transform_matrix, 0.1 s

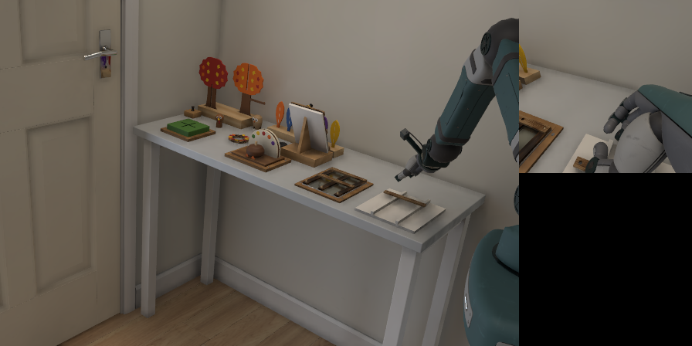R 339 -629 68, 57 -18 -80, -30 -95 0, 8, tips 18 30 106, 18 63 108, 7 44 74. Base. Camera 221 939 681, 29 -88 -39, -93 -35 9
matrix: 0.768 -0.298 0.568 0.339 -0.238 -0.955 -0.179 -0.629 0.595 0.002 -0.804 0.068; gripper: 0.008; thumb: 0.018 0.030 0.106; index: 0.018 0.063 0.108; middle: 0.007 0.044 0.074
base: 0.000 0.000 0.000

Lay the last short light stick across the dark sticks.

matrix: 0.769 -0.294 0.568 0.341 -0.235 -0.956 -0.177 -0.625 0.595 0.002 -0.804 0.057; thumb: 0.018 0.031 0.106; index: 0.018 0.063 0.107
